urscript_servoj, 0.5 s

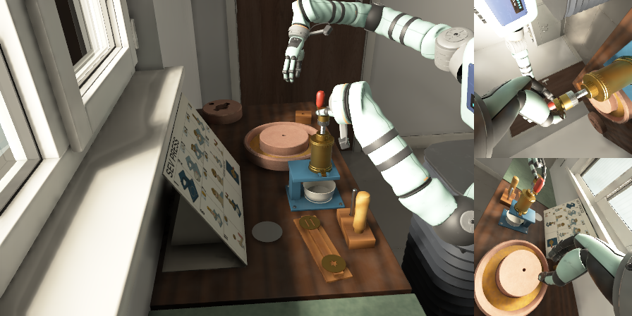R joints 83 84 -55 93 138 -79 -5, 553 -291 251, 0 0 -100, 57 82 0, 35, tips 13 16 105, 17 63 106, 3 63 105. L joints 64 31 -16 98 129 -93 -79, 525 3 266, 51 -72 -47, 82 57 0, 14, tips 13 -22 104, 12 -59 105, 6 -38 52. Torso joints 182. Base. Camera 746 856 661, 0 -86 -52, -100 3 -5
servoj([1.4543, 1.4737, -0.9582, 1.6198, 2.4071, -1.3862, -0.0797]) # right
rq_move(146) # right
set_thumb([0.013, 0.016, 0.105]) # right
set_index([0.017, 0.063, 0.106]) # right
set_middle([0.003, 0.063, 0.105]) # right
servoj([1.1178, 0.5389, -0.2731, 1.7054, 2.2429, -1.6292, -1.3782]) # left
rq_move(212) # left
set_thumb([0.013, -0.022, 0.104]) # left
set_index([0.012, -0.059, 0.105]) # left
set_middle([0.006, -0.038, 0.052]) # left
set_torso([0.182])
set_base([0.000, 0.000, 0.0000])

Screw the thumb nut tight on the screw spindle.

servoj([1.4530, 1.4727, -0.9582, 1.6169, 2.4079, -1.3865, -0.0822]) # right
set_thumb([0.013, 0.015, 0.104]) # right
set_index([0.017, 0.064, 0.105]) # right
set_middle([0.004, 0.063, 0.105]) # right
servoj([1.1187, 0.5401, -0.2735, 1.7056, 2.2447, -1.6312, -1.3765]) # left
rq_move(180) # left
set_thumb([0.013, -0.014, 0.104]) # left
set_index([0.013, -0.064, 0.106]) # left
set_middle([0.006, -0.036, 0.059]) # left
set_base([0.000, 0.000, -0.0002])
